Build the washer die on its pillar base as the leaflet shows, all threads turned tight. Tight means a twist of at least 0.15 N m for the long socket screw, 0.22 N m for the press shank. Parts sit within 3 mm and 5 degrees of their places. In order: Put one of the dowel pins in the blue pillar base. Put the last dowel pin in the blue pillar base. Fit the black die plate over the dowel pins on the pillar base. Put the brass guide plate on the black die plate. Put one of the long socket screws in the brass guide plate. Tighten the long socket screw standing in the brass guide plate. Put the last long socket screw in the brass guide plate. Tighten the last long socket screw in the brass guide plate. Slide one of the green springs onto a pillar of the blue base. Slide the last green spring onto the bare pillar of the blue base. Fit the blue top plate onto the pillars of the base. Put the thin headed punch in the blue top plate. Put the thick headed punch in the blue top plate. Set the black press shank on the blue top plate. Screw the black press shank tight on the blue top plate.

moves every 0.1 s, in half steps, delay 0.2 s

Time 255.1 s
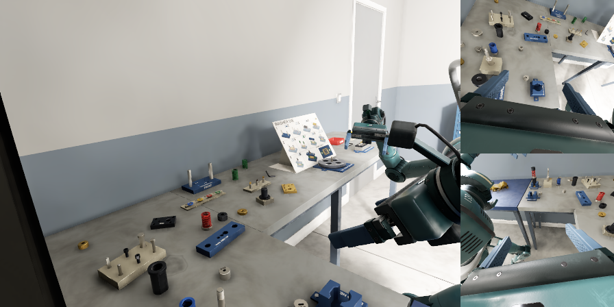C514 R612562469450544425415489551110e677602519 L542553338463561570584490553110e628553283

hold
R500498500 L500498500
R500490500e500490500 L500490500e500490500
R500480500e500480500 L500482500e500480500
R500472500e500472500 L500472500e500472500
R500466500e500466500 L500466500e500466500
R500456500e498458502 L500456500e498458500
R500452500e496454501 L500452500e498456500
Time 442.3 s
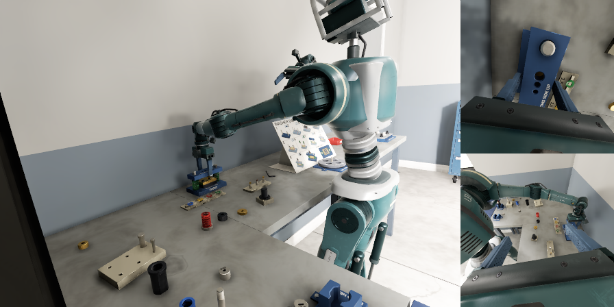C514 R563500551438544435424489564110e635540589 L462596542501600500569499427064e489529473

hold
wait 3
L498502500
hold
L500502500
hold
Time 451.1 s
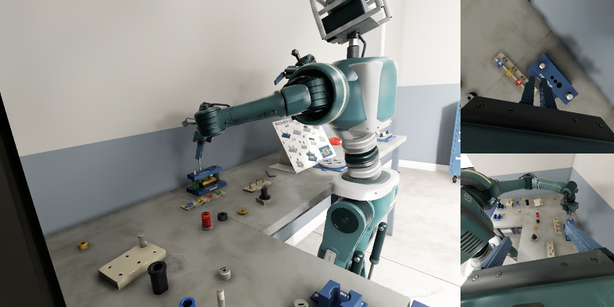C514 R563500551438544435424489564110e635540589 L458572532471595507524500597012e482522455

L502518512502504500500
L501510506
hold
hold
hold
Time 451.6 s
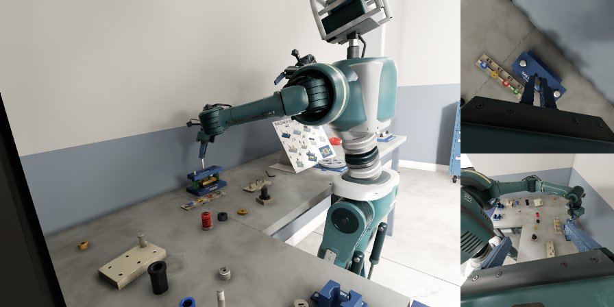C514 R563500551438544435424489564110e635540589 L460575539470595509529500596012e483524459

hold
hold
L494510501498500500500
L488518502498500498500
L492514503
L497508504
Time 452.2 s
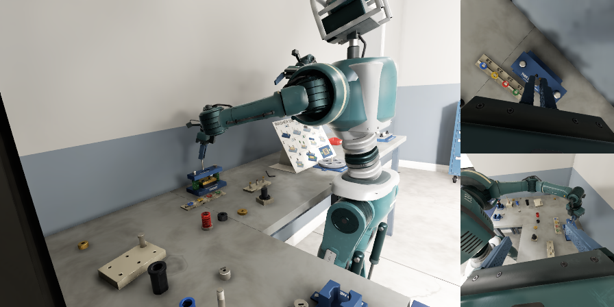C514 R563500551438544435424489564110e635540589 L458577539471595508529501596012e483524460

L500510502
L502514500
hold
L500502500
hold
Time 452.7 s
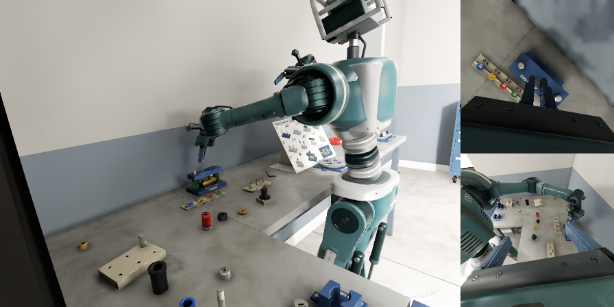C514 R563500551438544435424489564110e635540589 L458580540471595508529501596012e483525460

hold
L500516500
L500534500
L500542500
L500538500
L500528500
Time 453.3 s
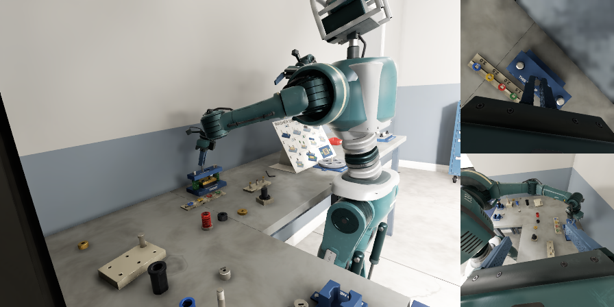C514 R563500551438544435424489564110e635540589 L458586540471595508529501596012e484528461

L500516500
L500512500
L500512500
hold
hold
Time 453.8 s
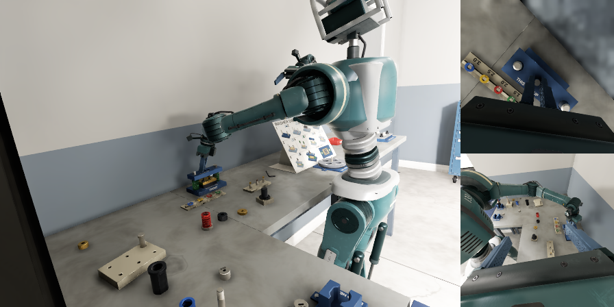C514 R563500551438544435424489564110e635540589 L458591540471595508529500596012e485530461

hold
L500502500
L500502500500500500510
L500500500500500500509
hold
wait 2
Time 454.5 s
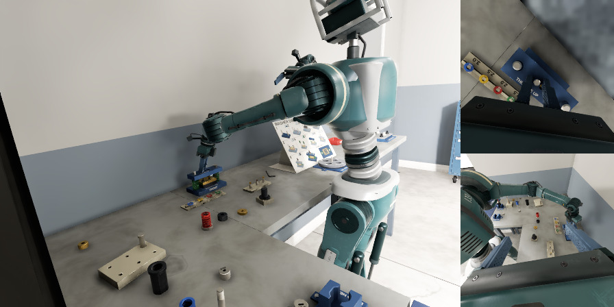C514 R563500551438544435424489564110e635540589 L458591540471595508529501596022e485530461

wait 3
L500496500
L500492500
L500486500
L499482496500498500513
L490472470498492502500
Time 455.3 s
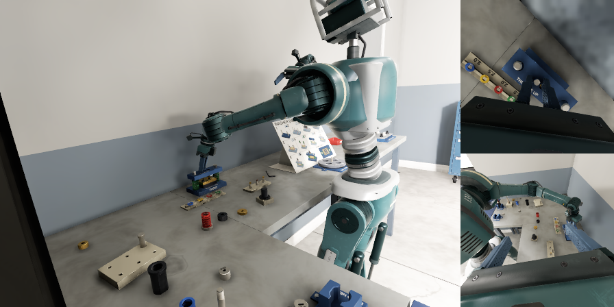C514 R563500551438544435424489564110e635540589 L458590540471595508529500596021e485530461

L482466441497484506500
L476478414497478508500
L470498399495474507500
L469506392495470507500
L471506393495470507500
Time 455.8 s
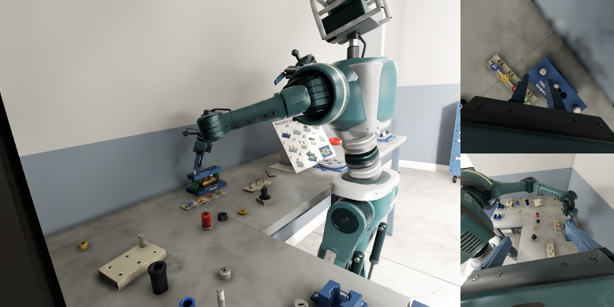C514 R563500551438544435424489564110e635540589 L453584522466594501513504599034e481527447

L471504393493472507500
L469506392493472507500
L469506392495470507500
L471504391495470507500
L471502393495472509500
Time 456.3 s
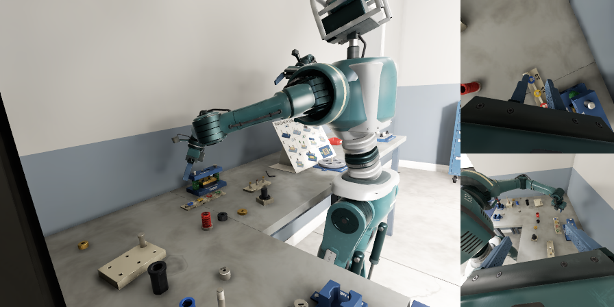C514 R563500551438544435424489564110e635540589 L444586492461591485484509598034e482525427

L471504395496474514500
L471504395498474516500
L469504390496474516500
L469504392496474514500
L471504393498474514500
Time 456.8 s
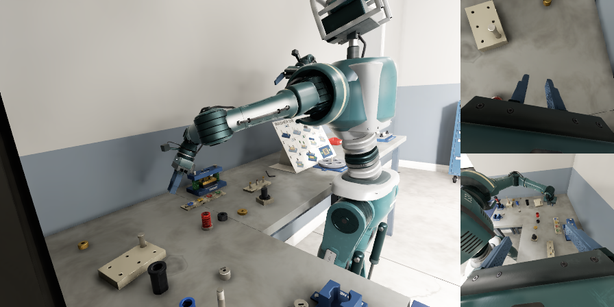C514 R563500551438544435424489564110e635540589 L436587461455585471458508590034e486521409

L471504393498474516500
L471504393496474516500
L473506395496476514500
L475512405498478514500
L481522433499484510500
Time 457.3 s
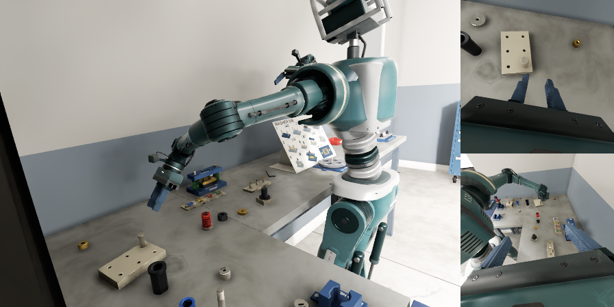C514 R563500551438544435424489564110e635540589 L428588432453577458437503577034e492516397

L491530466499492504500
L498520488498496502500
hold
L500500500500500500500
hold
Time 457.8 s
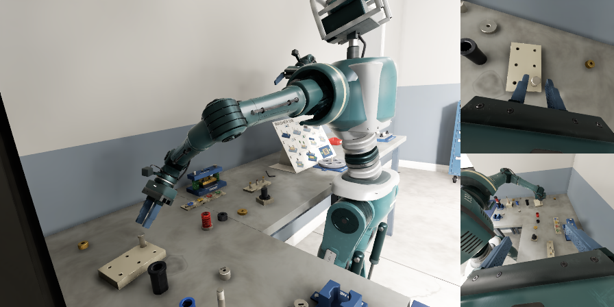C514 R563500551438544435424489564110e635540589 L425593422453574453430501571034e493517396

hold
hold
L495516495500502500500
L489532490
L489534490500502500500
L493526493
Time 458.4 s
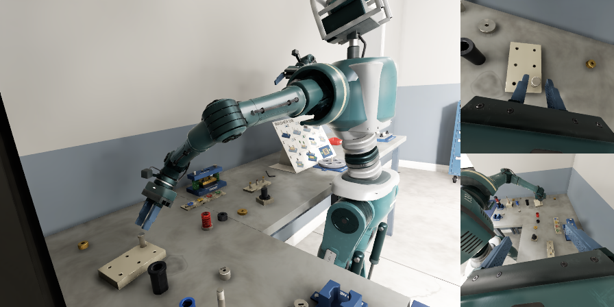C514 R563500551438544435424489564110e635540589 L424597421452575454431501572034e492518397

L497514495
hold
hold
L500500500500500500466
hold
hold
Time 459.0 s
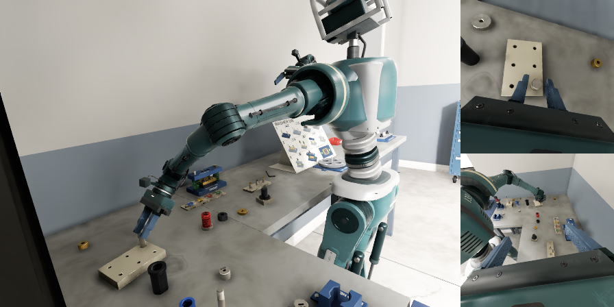C514 R563500551438544435424489564110e635540589 L423600420452575454431501572033e492519398

hold
hold
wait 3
L500492500
L500482500
L500474500
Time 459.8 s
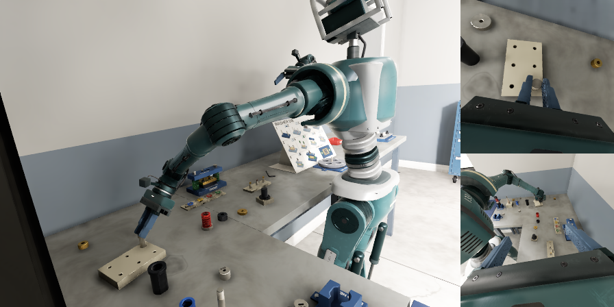C514 R563500551438544435424489564110e635540589 L423600420452575454431501572020e492519398

L501468504500502500500
L508458525501512496500
L517454553503524490500
L523464576504536484500
L529478595503546480500
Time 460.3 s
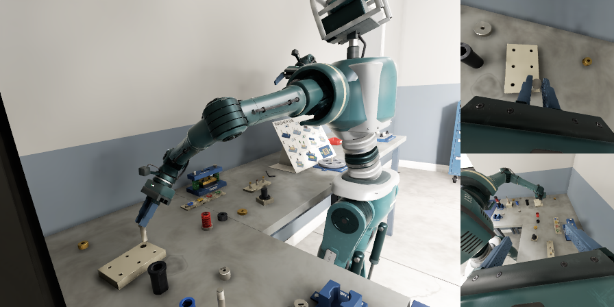C514 R563500551438544435424489564110e635540589 L424590426451577459438502579020e494515395

L534486604503548480500
L534488604505548480500
L536486604507550481500e488500516
L536484604507550483500e485498522
L534484602506550489500
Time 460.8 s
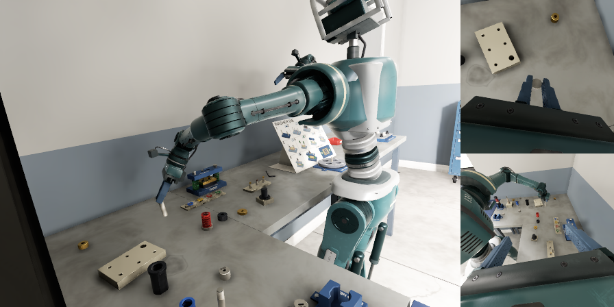C514 R563500551439544435424489564110e635540589 L434585453453587485480506598020e492515397

L534486602507550493500
L534484602507552497500
L536482604508552497500
L536484604508552497500
L536484602508552499500
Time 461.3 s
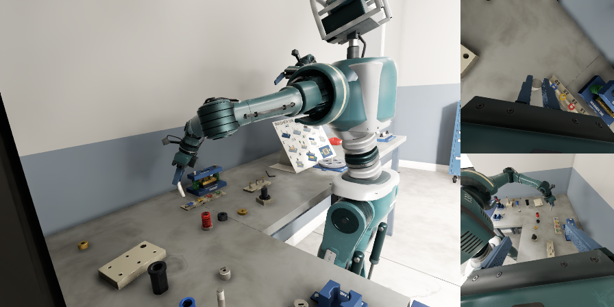C514 R563500551438544435424489564110e635540589 L444581482459590513530500595020e488517404

L536482602510552501500
L536482602512550504500
L536482600513550510500
L536480600514550514500e488508543
L536480602514548514500e487506547
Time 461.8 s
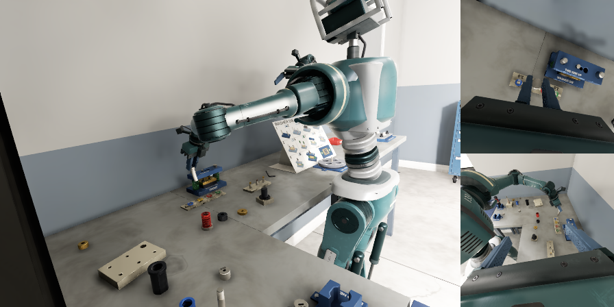C514 R563500551438544435424489564110e635540589 L454576511469587540572494569020e484521415

L536480600514548514500e489510549
L537486596514546514500e491512551
L532490587512542512500
L522504560509528509500
L512516530505514505500
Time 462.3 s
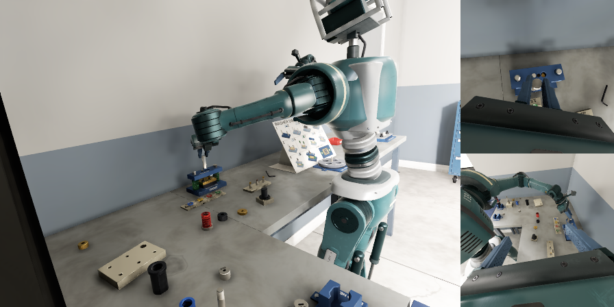C514 R563500551438544435424489564110e635540589 L464572538482577562595498530020e481524429

L505518511504506503500
L501510504502504500500
hold
hold
hold
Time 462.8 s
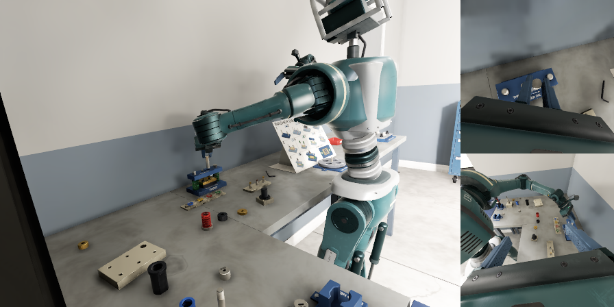C514 R563500551438544435424489564110e635540589 L466575542485574565597500523020e481526432

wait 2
L499502510
L497506520
L497510520
L496512514498500502500
L499510508
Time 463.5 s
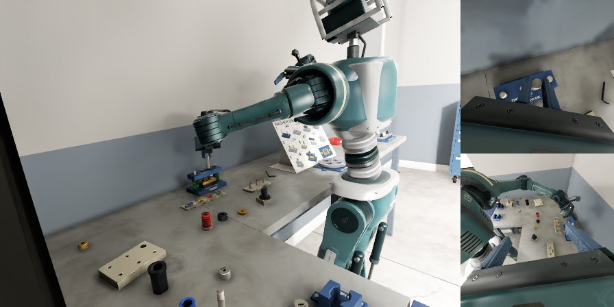C514 R563500551438544435424489564110e635540589 L465576545485575565597500523020e481527435

L500508502
L500510500
L500512500
L500508500
hold
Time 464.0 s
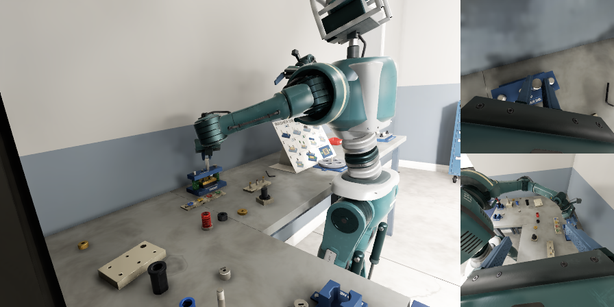C514 R563500551438544435424489564110e635540589 L465579546485575564597501523020e481528437

hold
L500518500
L500534500
L500540500
L500538500
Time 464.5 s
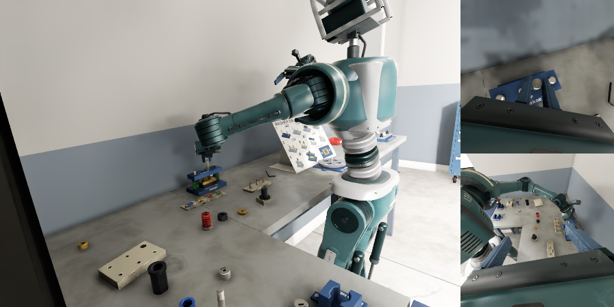C514 R563500551438544435424489564110e635540589 L465583546485575564597501523020e482530437

L500528498
L500514498
L500510500
L500512500
L500508500
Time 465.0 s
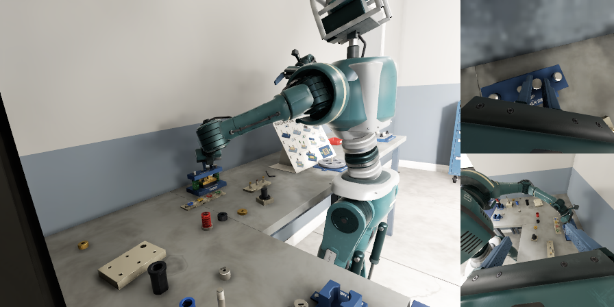C514 R563500551438544435424489564110e635540589 L465590546485575564597501523020e483533438

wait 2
L500504500
L500502500498500500510
L500500500500500500509
L500500500500500500500
hold
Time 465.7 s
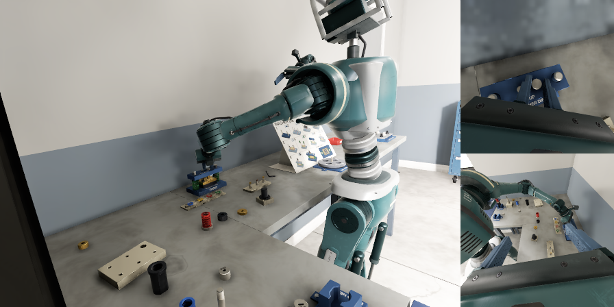C514 R563500551438544435424489564110e635540589 L465590546485575565597500523029e483533438

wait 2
L500496500
L500492500
L500486500
L503482496500498498510
L521474481495486489500
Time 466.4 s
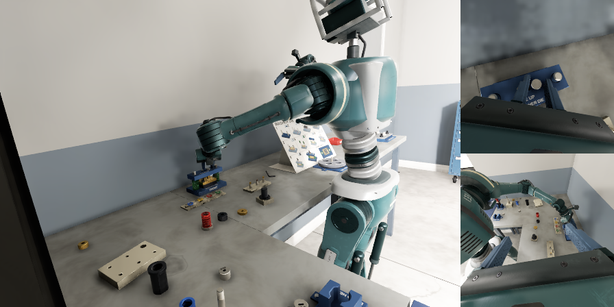C514 R563500551438544435424489564110e635540589 L465589546485575564597501523029e482532438

L544470460489470476500
L565482445487458466500e498486471
L574500434483450461500e500490472
L579510429482446459500e501496476
L583512429481442461500e503502480
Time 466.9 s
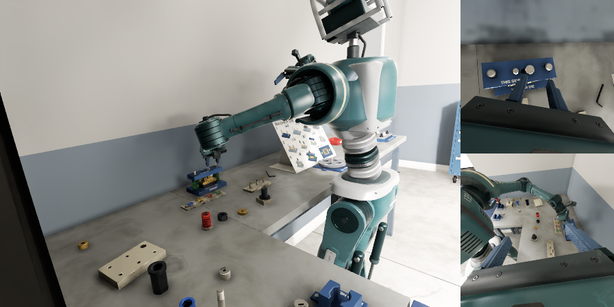C514 R563500551438544435424489564110e635540589 L476584537485583554587485547039e482529431

L583512429481440465500e504506486
L583510427479440467500e504504488
L584510425478438471500e503506492
L583512427478438473500e503508496
L585512427477436476500
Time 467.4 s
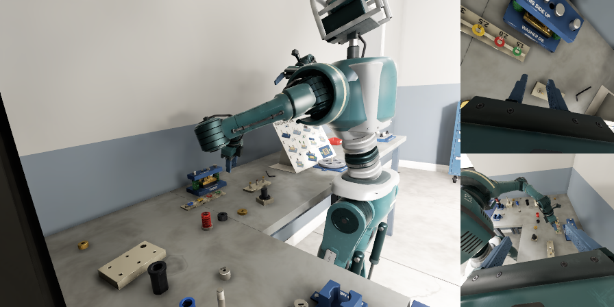C514 R563500551439544435424489564110e635540589 L498586517491595531541475588039e483530427

L583510429476436482500
L581512431476438484500
L574516436476442486500
L551526457483462490500
L525532477491480493500
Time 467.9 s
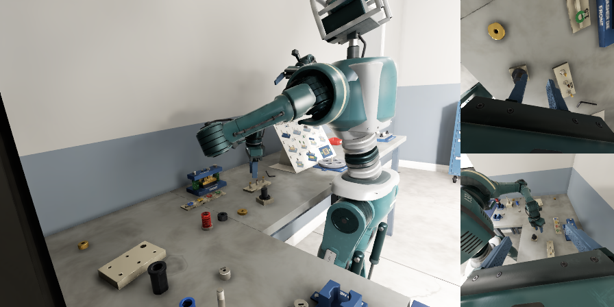C514 R563500551438544435424489564110e635540589 L520589497497600506479493598039e484536428

L511520492496492497500
L504506499
hold
hold
hold
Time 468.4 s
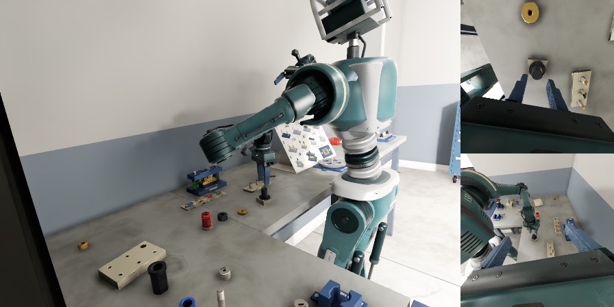C514 R563500551438544435424489564110e635540589 L526593492500600500466500594039e486538428

L500522500
L500542502
L500542502
L500536500
L500530500
L500526500
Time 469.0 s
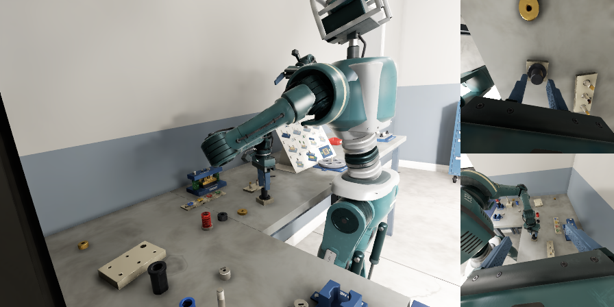C514 R563500551438544435424489564110e635540589 L526601492501600500466501594039e487542428

L500516500
hold
hold
L500498500500500500461
hold
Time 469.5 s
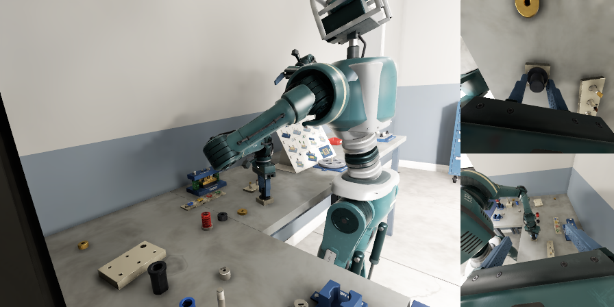C514 R563500551438544435424489564110e635540589 L526606492500600500466500594039e488543427

L500500500
hold
hold
hold
hold
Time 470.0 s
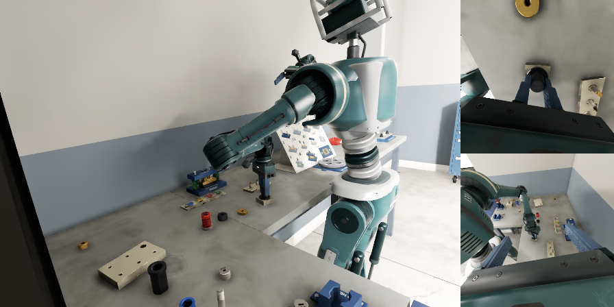C514 R563500551438544435424489564110e635540589 L526606492500600500466500594025e488543428

hold
L500494500
L500486500e493488503
L500478502
L497472504
L482456514500494500500
L461444529500486500500
L441448544500478500500
